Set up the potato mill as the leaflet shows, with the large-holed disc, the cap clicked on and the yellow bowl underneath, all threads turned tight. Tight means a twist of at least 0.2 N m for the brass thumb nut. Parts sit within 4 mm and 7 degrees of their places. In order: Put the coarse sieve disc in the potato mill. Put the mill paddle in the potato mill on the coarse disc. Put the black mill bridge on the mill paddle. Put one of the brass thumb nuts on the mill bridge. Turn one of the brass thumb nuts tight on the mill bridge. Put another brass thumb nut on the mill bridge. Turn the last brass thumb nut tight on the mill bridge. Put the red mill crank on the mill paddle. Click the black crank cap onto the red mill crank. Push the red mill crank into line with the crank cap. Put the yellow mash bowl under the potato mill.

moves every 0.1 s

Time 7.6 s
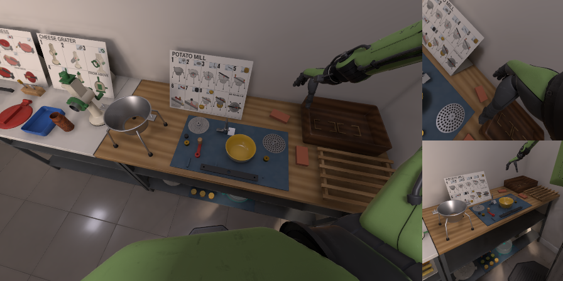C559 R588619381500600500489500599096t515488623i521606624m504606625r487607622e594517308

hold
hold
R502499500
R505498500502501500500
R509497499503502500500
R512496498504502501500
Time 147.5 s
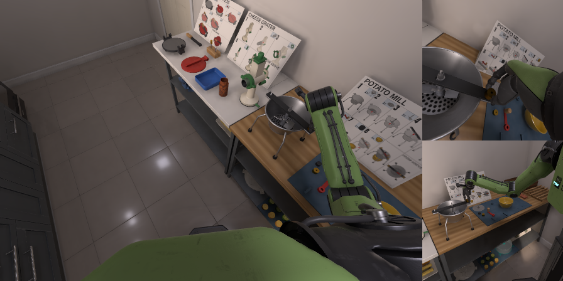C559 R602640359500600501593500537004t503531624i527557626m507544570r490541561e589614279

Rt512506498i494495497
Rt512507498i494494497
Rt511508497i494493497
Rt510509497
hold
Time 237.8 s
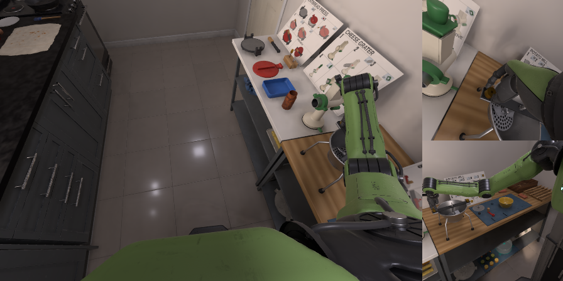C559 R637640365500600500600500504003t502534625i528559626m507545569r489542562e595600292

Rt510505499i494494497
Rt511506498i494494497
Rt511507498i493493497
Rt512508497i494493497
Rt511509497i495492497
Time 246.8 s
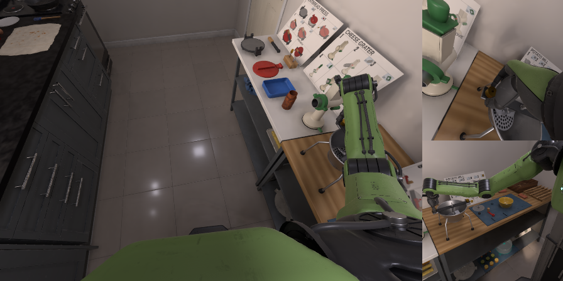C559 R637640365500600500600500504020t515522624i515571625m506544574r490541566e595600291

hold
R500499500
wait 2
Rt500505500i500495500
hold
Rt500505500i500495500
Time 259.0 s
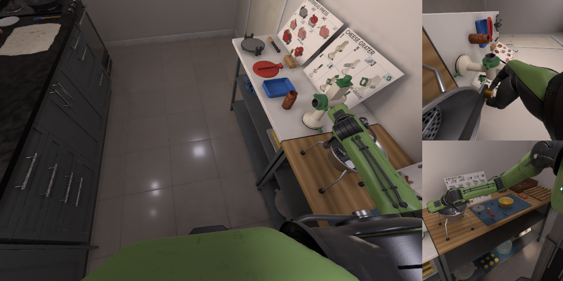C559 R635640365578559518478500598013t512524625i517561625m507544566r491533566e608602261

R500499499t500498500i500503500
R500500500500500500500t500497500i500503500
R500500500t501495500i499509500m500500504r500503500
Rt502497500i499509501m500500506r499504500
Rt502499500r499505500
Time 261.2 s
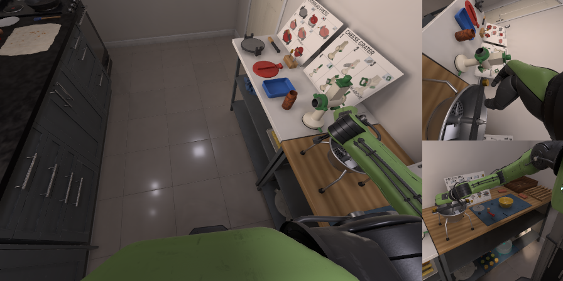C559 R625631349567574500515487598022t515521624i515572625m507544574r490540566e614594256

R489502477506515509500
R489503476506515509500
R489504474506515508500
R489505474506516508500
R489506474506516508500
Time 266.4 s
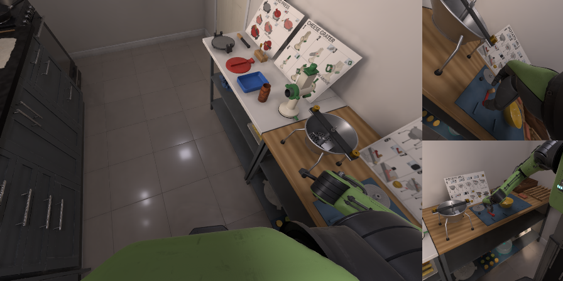C559 R611653293528593478586486549026t515518624i515575625m507544574r490540566e616590232

R505504493485489497500
R505503493484489497500
R504503493484489498500
R504503494485490498500
R504504494485490498500
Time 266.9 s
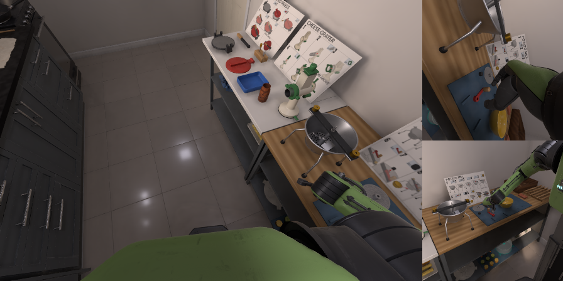C559 R614654289539583460574498567026t515518624i515575625m507544574r490540566e615591232

R504503494484489499500
R504503494484489499500
R504502495485489499500
R503502495485489499500
R503502496484489500500
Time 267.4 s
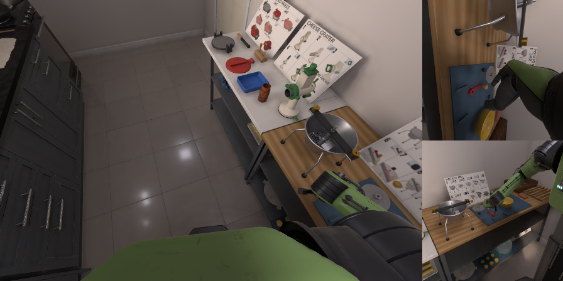C559 R616655286550569447560518578026t515518624i515575625m507544574r490540566e614593231

R503502496484490500500
R504502495485490500500
R505502494485489500500
R506502494484489500500
R505502494484489500500
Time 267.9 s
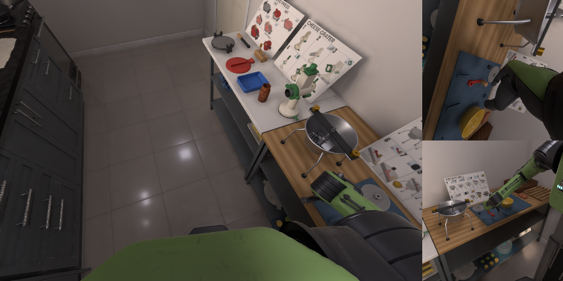C559 R619655283561552440544540580026t515518624i515575625m507544574r490540566e612595231

R505501495485489500500
R505501495485489500500
R505501495484490500500
R505502496484490501500
R505501496485489501500
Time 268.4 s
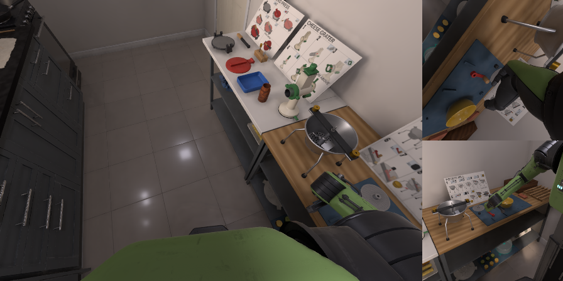C559 R622656280571537440531560574026t515518624i515575625m507544574r490540566e611597230

R505501496485489501500
R506501497485489501500
R505501497484489501500
R505500497484489501500
R505500497484489501500
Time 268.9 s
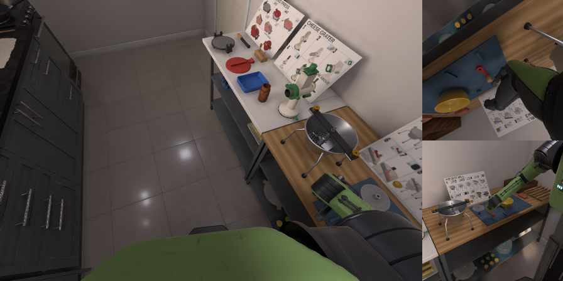C559 R626655279583521449515581557026t515518624i515575625m507544574r490540566e610598230

R505501497485490501500
R505501497485490501500
R505501498485489502500
R505501498484489502500
R505501498484489502500
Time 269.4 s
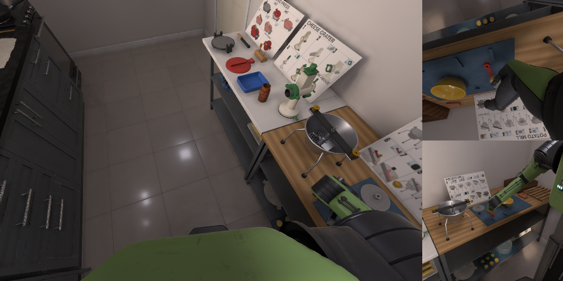C559 R629656278592510462503594534026t515518624i515575625m507544574r490540566e609599229

R505501498485490502500
R504502498485490502500
R504502498485489502500
R504502499484489503500
R504502499484490502500
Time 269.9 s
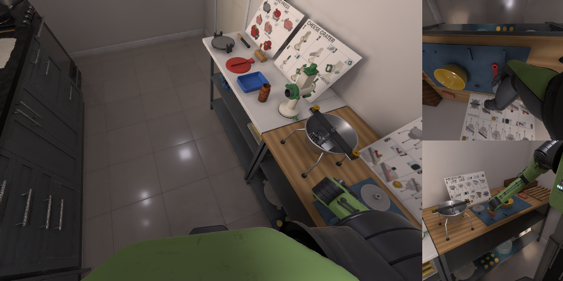C559 R632656278597506476496599509026t515518624i515575625m507544574r490540566e608600228

R504502500485490503500
R504502499485489503500
R504502499484489503500
R504503499484490503500
R504503500485490503500
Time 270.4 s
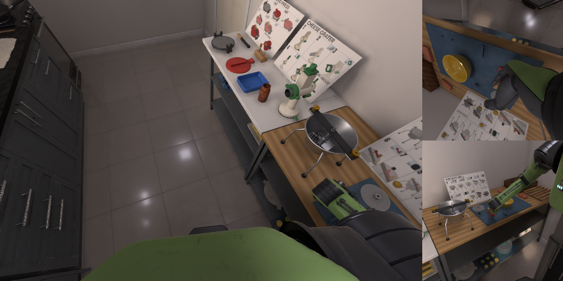C559 R634658278600507495492597477026t515518624i515575625m507544574r490540566e607601228

R503503499485490503500
R503503499485489504500
R503504499485489504500
R503504499485489504500
R502504500485490504500
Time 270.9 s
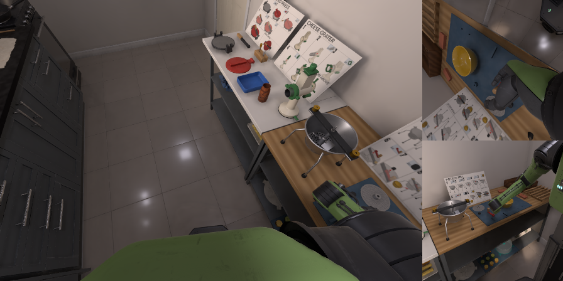C559 R636660278598514512493586450026t515518624i515575625m507544574r490540566e607601227

R502504500484490504500
R502504500484490504500
R502504499485490504500
R502504499485490504500
R502504499485490504500
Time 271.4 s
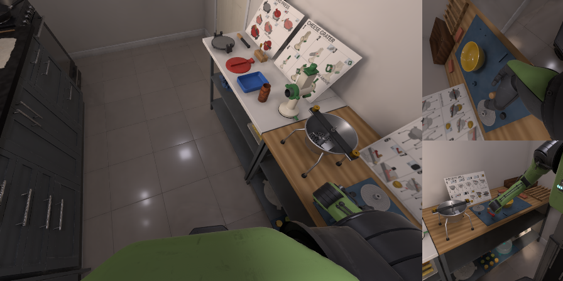C559 R637663279594526524499569427026t515518624i515575625m507544574r490540566e606602227

R501504499485490504500
R501505499485490505500
R501505498485489505500
R501505498485489505500
R501506498485490505500
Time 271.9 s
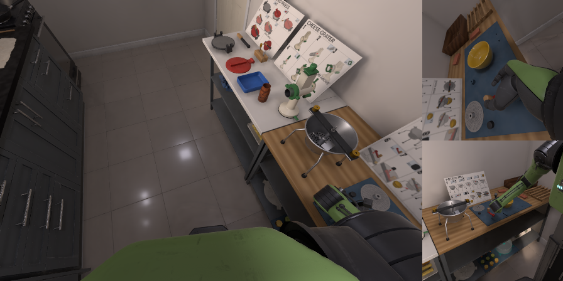C559 R637665278586540531509549413026t515518624i515575625m507544574r490540566e605603226

R501507499485490505500
R501507499485490505500
R500507498485490506500
R500508498485490506500
R500508498485491506500
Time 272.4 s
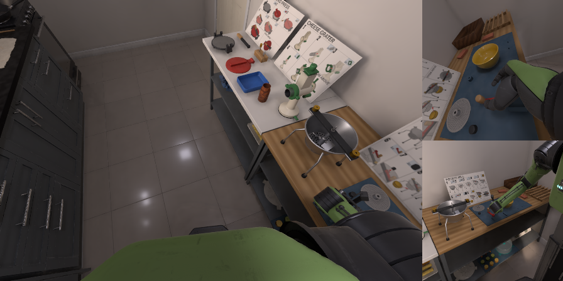C559 R637670277576557533521525406026t515518624i515575625m507544574r490540566e604604226

R500508498485491506500
R500507498487492505500
R500506498490493505500
R500504499494496503500
hold
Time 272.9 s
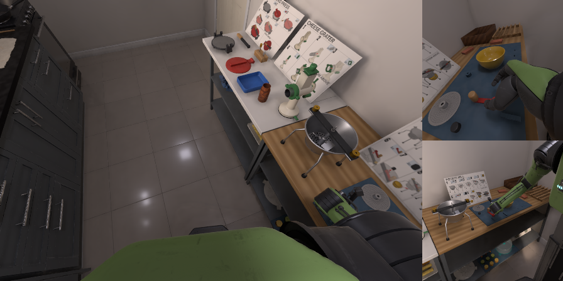C559 R637674276565570528534506406026t515518624i515575625m507544574r490540566e603605226

hold
hold
R500501500497498501500
R500503499495497502500
R500503499495497502500
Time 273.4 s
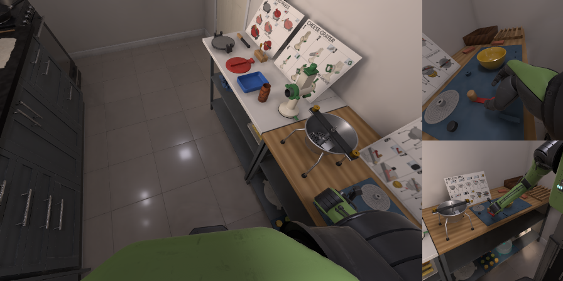C559 R637675276563573527536503407026t515518624i515575625m507544574r490540566e603605226

R499502499497498502500
R499501500498499501500
R500500500
hold
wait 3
R500500499
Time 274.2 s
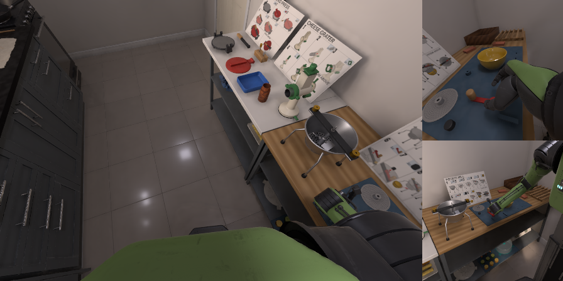C559 R637676276562574525538500407026t515518624i515575625m507544574r490540566e603605226

hold
hold
hold
R500505500500504500500
R500511501500508500500
R499516502500511500500
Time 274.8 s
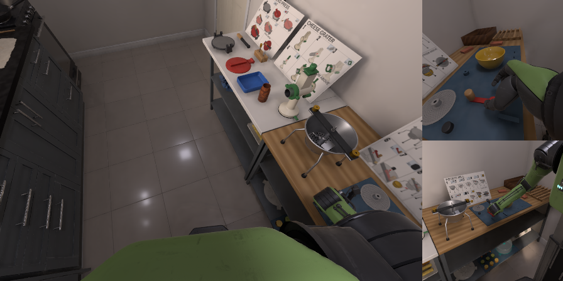C559 R637678276563574522533500406026t515518624i515575625m507544574r490540566e601608228

R499519502500512500500
R499519501500512500500
R499516501500510500500
R499512501500507500500
R499508501500504500500
